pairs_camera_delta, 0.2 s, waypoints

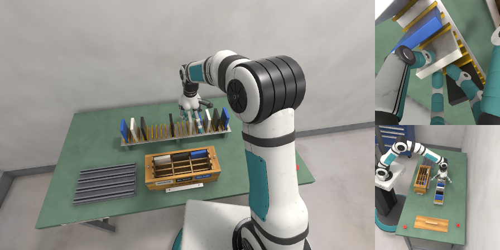R 11 -46 850, -1 62 79, -99 12 -10, 25, tips 0 -19 147, 110 -36 132, 13 17 147, -12 16 147, -111 -36 131. Base. Camera 826, 0 -62 -79

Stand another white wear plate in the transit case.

position x=+0 y=+1 z=+2 grip=-11 thumb thumb_x=+0 thumb_y=+6 thumb_z=-1 index index_x=+3 index_y=-1 index_z=-3 middle middle_x=-4 middle_y=-5 middle_z=-1 ring ring_x=+4 ring_y=-5 ring_z=-1 little little_x=-2 little_y=-1 little_z=-1 | base forward=+0 left=+0 turn_left=+0.0
